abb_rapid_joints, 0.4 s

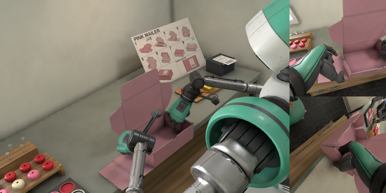R joints 39 36 -42 107 54 -77 -57, 488 -110 34, 39 -23 -89, -5 96 -27, 5, tips 15 35 124, 23 56 123, 7 53 124, -10 43 56, -22 42 51. L joints 31 71 -42 131 39 -47 78, 457 152 107, 12 -49 -86, -99 -10 -8, 40, tips 16 -10 116, 15 -87 124, 6 -44 74, -10 -40 66, -21 -39 60. Torso joints 282. Base. Camera -194 723 808, 62 -60 -50, -73 -68 -9
T_ROB_R: MoveAbsJ [38.7,36.1,-42.0,106.8,54.1,-77.2,-57.2], vmax, fine, tool0;
T_ROB_R: g_MoveTo 4.9;
T_ROB_R: Set_thumb [15.1,34.6,124.2];
T_ROB_R: Set_index [22.7,55.7,123.5];
T_ROB_R: Set_middle [6.6,53.3,124.3];
T_ROB_R: Set_ring [-9.8,43.0,55.9];
T_ROB_R: Set_little [-22.3,41.5,50.9];
T_ROB_L: MoveAbsJ [30.5,70.7,-42.0,130.7,39.4,-46.5,77.6], vmax, fine, tool0;
T_ROB_L: g_MoveTo 40.2;
T_ROB_L: Set_thumb [15.5,-10.2,116.3];
T_ROB_L: Set_index [15.3,-87.2,123.6];
T_ROB_L: Set_middle [6.0,-43.7,74.3];
T_ROB_L: Set_ring [-10.2,-40.1,66.4];
T_ROB_L: Set_little [-21.5,-39.0,59.8];
Set_torso [282.0];
Set_base [0.0,0.0,0.0];

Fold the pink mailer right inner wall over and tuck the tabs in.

T_ROB_R: MoveAbsJ [38.7,35.9,-42.3,106.5,54.0,-77.3,-57.3], vmax, fine, tool0;
T_ROB_R: g_MoveTo 0.5;
T_ROB_R: Set_thumb [14.2,61.8,112.1];
T_ROB_R: Set_index [21.7,48.8,121.5];
T_ROB_R: Set_middle [5.6,43.4,120.3];
T_ROB_R: Set_ring [-9.9,43.0,56.0];
T_ROB_R: Set_little [-22.0,41.5,50.9];
T_ROB_L: MoveAbsJ [31.3,73.4,-43.6,132.6,32.1,-51.3,70.2], vmax, fine, tool0;
T_ROB_L: g_MoveTo 25.9;
T_ROB_L: Set_thumb [16.7,-21.2,106.2];
T_ROB_L: Set_index [15.8,-76.5,112.1];
T_ROB_L: Set_middle [6.6,-43.2,74.0];
T_ROB_L: Set_ring [-10.2,-40.2,66.1];
T_ROB_L: Set_little [-21.5,-39.0,58.9];
Set_base [-0.1,0.0,0.0];
